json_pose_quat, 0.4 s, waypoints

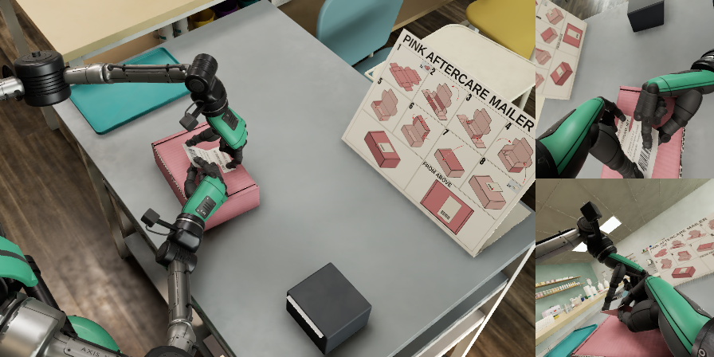R 530 -20 931, 35 92 -17, 85 -24 46, 0, tips 15 41 124, 19 51 125, 7 44 70, -10 40 62, -21 39 56. L 577 -20 918, -25 31 -92, -57 72 40, 65, tips 11 18 120, 15 -80 125, 6 -44 72, -9 -40 64, -21 -40 58. Base. Camera 159 -770 1895, 38 50 -78, 80 -60 0
{"right": {"position": [0.530, -0.020, 0.931], "rotation": [0.227, -0.506, -0.573, -0.604], "gripper": 0.000, "thumb": [0.015, 0.041, 0.124], "index": [0.019, 0.051, 0.125], "middle": [0.007, 0.044, 0.070], "ring": [-0.010, 0.040, 0.062], "little": [-0.021, 0.039, 0.056]}, "left": {"position": [0.577, -0.020, 0.918], "rotation": [0.069, 0.320, -0.926, -0.191], "gripper": 0.065, "thumb": [0.011, 0.018, 0.120], "index": [0.015, -0.080, 0.125], "middle": [0.006, -0.044, 0.072], "ring": [-0.009, -0.040, 0.064], "little": [-0.021, -0.040, 0.058]}, "base": [0.000, 0.000, 0.000]}

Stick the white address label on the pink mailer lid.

{"right": {"thumb": [0.017, 0.053, 0.119], "index": [0.020, 0.039, 0.119], "middle": [0.007, 0.044, 0.065], "ring": [-0.010, 0.040, 0.059], "little": [-0.021, 0.039, 0.053]}, "left": {"position": [0.577, -0.016, 0.926], "rotation": [0.063, 0.321, -0.929, -0.174], "gripper": 0.066, "thumb": [0.011, 0.018, 0.121], "index": [0.015, -0.083, 0.125], "ring": [-0.010, -0.040, 0.063], "little": [-0.021, -0.039, 0.057]}}
